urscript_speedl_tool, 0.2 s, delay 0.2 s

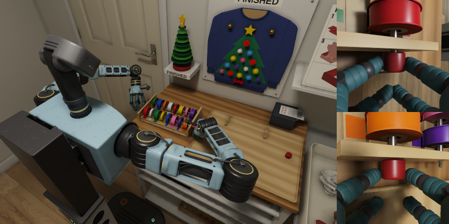R 128 766 723, -5 75 65, 39 -59 71, 24, tips 18 -20 131, 19 21 131, -19 20 131, -19 -19 131. L -209 764 900, 6 75 -66, -39 -59 -71, 17, tips 18 18 131, 19 -15 130, -19 -5 130, -19 5 130. Base. Camera 802, -3 66 75, 100 4 0

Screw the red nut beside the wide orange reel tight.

speedl(in_tool([-0.004, 0.001, -0.001, 0.58, 0.00, 0.25]), a=5) # right
rq_move(243) # right
set_thumb([0.000, 0.072, -0.033]) # right
set_index([0.000, -0.113, -0.053]) # right
set_middle([0.000, -0.093, -0.053]) # right
set_ring([0.000, 0.095, -0.052]) # right
speedl(in_tool([0.000, -0.001, 0.002, 0.60, 0.00, 0.24]), a=5) # left
rq_move(251) # left
set_thumb([0.000, 0.000, 0.000]) # left
set_index([0.000, 0.000, 0.000]) # left
set_middle([0.000, 0.000, 0.000]) # left
set_ring([0.000, 0.000, 0.000]) # left
set_base([0.000, 0.000, 0.00])
